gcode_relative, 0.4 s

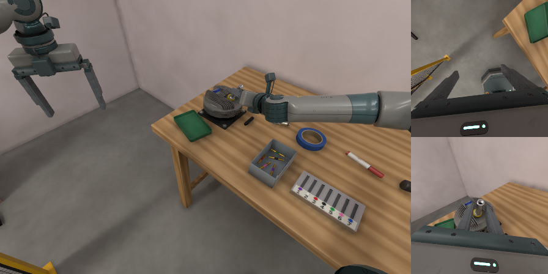R 784 -321 159, 93 8 -35, -4 -95 -31, 34. L 662 225 270, 0 0 -100, 0 -100 0, 128. Camera 135 -20 623, 67 -17 -72, -24 -97 0

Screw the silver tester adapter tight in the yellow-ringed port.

T1 G91 G1 X1.5 Y-2.1 Z3.5 A0.7 B7.2 C2.9 S33.8
T2 G91 G1 X-0.1 Y0.3 Z0.0
